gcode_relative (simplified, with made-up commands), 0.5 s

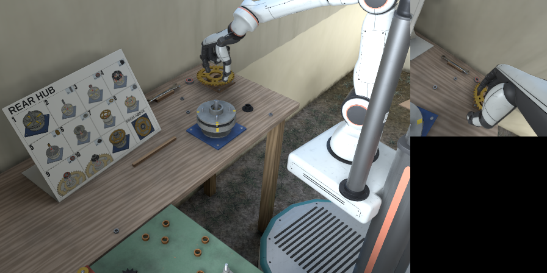R 585 163 120, -1 0 -100, 100 8 -1, 45, tips 21 19 176, 22 108 178, 9 62 105, -14 57 93, -30 56 84. Base. Camera -482 1052 957, 61 -47 -64, -62 -78 -1

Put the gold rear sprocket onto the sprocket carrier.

G91 G1 X62.2 Y-51.2 Z-16.6 A0.2 B0.2 C-1.7 S30.0
M100 (thumb) 0.1 2.4 0.8
M100 (index) -0.6 4.3 0.9
M100 (middle) 0.1 -0.1 1.8
M100 (ring) 1.1 0.0 1.1
M100 (little) -0.3 -1.0 1.5
